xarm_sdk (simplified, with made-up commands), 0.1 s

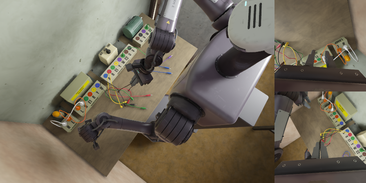R 302 129 1198, 15 43 -89, 89 -46 -7, 3. L 368 424 1030, 26 -4 -97, 57 81 12, 30. Base. Camera 173 327 1939, 11 -23 -97, -80 -59 5
right.set_servo_cartesian([301.7, 129.4, 1197.8, -175.7, -26.6, 60.7])
right.set_gripper_position(22)
left.set_servo_cartesian([367.8, 423.6, 1030.3, 173.0, 13.4, 143.1])
left.set_gripper_position(235)
base.move(0.0, 0.0, 0.0)

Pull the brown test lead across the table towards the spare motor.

right.set_servo_cartesian([301.3, 112.0, 1169.8, -178.5, -27.3, 62.6])
right.set_gripper_position(0)
left.set_servo_cartesian([367.7, 423.6, 1030.3, 172.9, 13.4, 143.1])
base.move(0.0, -0.2, 0.0)
